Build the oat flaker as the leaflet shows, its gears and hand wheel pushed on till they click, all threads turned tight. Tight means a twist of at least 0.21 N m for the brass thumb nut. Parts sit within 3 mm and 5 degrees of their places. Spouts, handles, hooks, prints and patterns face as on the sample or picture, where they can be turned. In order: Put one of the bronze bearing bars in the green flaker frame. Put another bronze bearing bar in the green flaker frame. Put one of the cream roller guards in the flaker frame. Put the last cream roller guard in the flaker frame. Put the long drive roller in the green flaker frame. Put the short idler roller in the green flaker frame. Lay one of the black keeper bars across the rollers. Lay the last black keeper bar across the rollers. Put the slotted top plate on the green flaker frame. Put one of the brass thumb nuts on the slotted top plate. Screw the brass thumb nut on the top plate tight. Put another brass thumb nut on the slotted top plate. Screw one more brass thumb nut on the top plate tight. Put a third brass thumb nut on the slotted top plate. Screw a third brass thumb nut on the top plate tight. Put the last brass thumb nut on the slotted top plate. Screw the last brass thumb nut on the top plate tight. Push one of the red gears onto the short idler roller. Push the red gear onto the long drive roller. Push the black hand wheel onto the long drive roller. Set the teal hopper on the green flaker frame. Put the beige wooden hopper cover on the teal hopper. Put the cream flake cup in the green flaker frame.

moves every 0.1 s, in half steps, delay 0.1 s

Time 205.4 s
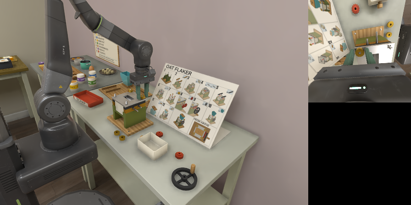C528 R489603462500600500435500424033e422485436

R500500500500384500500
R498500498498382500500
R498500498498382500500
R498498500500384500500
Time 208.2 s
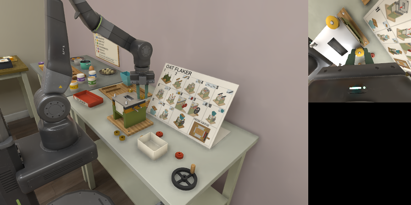C528 R489603462500600500599500489026e422485436

R500498500500618500500
R500498500500616500500
R500498500500616500500
R502498500500618500500
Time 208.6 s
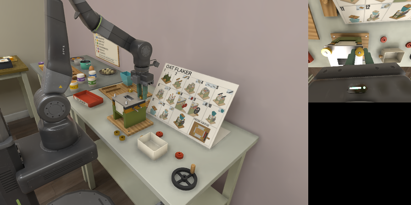C528 R489603462501600500554500416026e422485436

R502498500500618500500
R502498500500616500500
R502498500500616500500
R502498500500618500500
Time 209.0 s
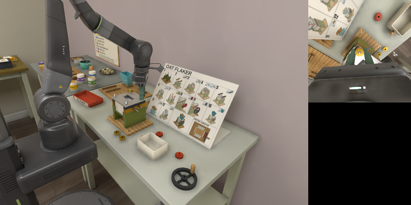C528 R489603462500600500468500405026e422485437

R502498498500618500500
R500498498500618500500
R500498498500618500500
R500498498500616500500
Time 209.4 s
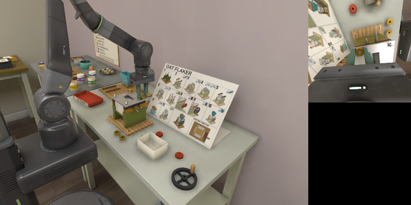C528 R489603462500600500406500466026e422485436

R500498498500616500500
R500498498500618500500
R500498498500610500500
R500498498500568500500
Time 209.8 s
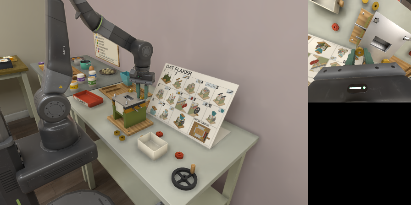C528 R489603462500600500414500552026e422485436

hold
R500498498500504500500
hold
hold
